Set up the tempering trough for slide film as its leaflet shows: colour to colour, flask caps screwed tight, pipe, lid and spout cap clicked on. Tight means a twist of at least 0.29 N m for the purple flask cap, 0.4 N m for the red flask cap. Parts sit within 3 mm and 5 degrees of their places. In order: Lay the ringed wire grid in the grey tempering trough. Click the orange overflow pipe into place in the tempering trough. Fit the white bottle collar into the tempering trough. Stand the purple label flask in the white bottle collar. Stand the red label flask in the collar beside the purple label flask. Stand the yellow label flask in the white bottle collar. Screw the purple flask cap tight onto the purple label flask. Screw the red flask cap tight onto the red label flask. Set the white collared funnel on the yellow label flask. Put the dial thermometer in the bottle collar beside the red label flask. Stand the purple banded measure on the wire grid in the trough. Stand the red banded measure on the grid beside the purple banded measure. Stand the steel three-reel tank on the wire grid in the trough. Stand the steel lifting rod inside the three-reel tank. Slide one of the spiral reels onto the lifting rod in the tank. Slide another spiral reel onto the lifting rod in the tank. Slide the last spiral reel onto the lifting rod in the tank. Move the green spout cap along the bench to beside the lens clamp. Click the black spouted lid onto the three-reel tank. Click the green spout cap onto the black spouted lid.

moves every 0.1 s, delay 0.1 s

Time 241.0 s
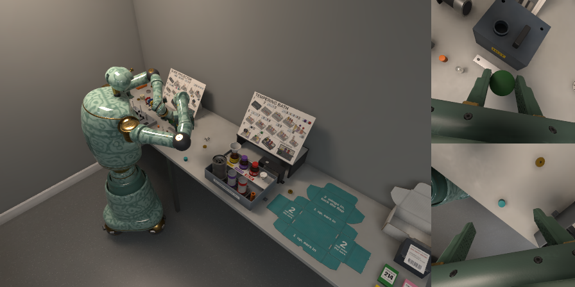C541 R456744570501600498598500519091e461710502 L428766626524582552592498461037e397700664

L519543471504512499500e513547472
L509548484503508499500e506546485
L503545493502506499500
L500535498501504499500
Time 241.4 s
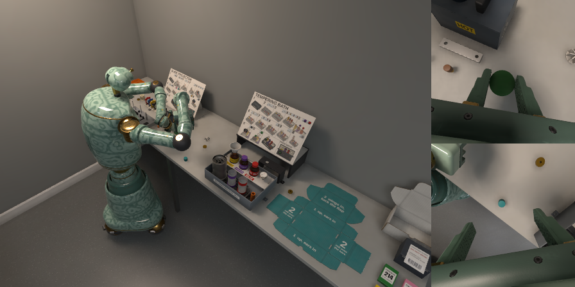C541 R456744570501600499598500519091e461710502 L437781614533578553584501446037e402716652

L499525499500503500500
L499513499
hold
hold
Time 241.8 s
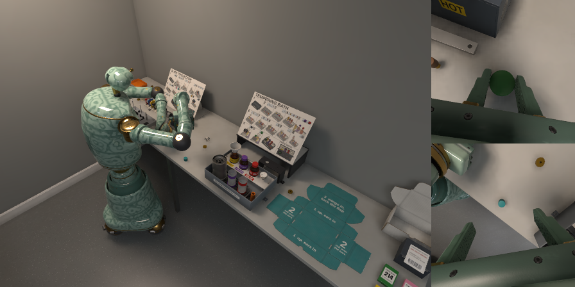C541 R456744570501600499598500519091e461710502 L437792614536577552582501443037e402725651

hold
L499501500
L499503500
L499504500
L500504499
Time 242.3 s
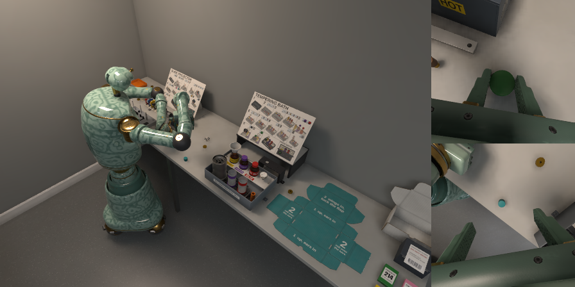C541 R456744570501600499598500519091e461710502 L437793614536577552582501443037e402726651

L500504499
L499504500
L500500500
L499499500
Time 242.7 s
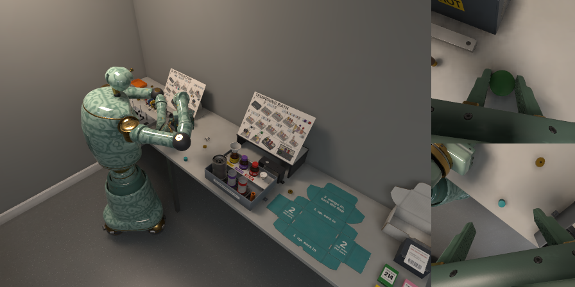C541 R456744570501600499598500519091e461710502 L437794614536577552582500443037e402727651

hold
hold
hold
L500500500
R500500500500500500468 L500500500500500500519
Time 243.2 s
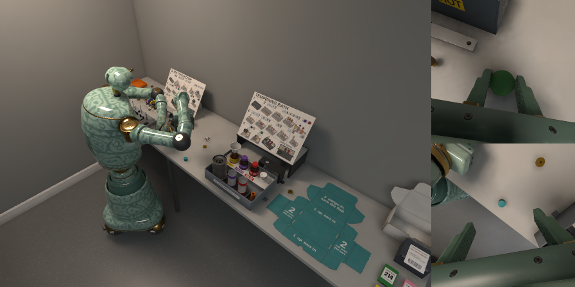C541 R456744570501600499598500519091e461710502 L437794614536577552582501443037e402727651

hold
hold
R499499500
hold
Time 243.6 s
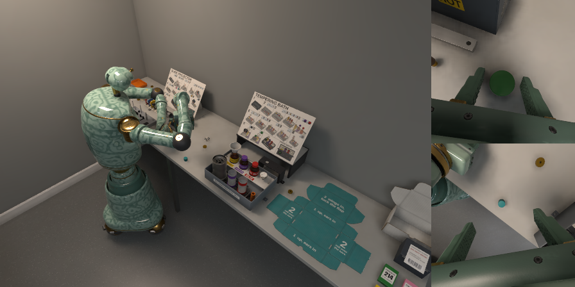C541 R456744570501600499598500519091e461710502 L437794614536577552582501443056e402727651

hold
hold
R501508503500499500500 L499491501
R504522508500498500500 L497477503
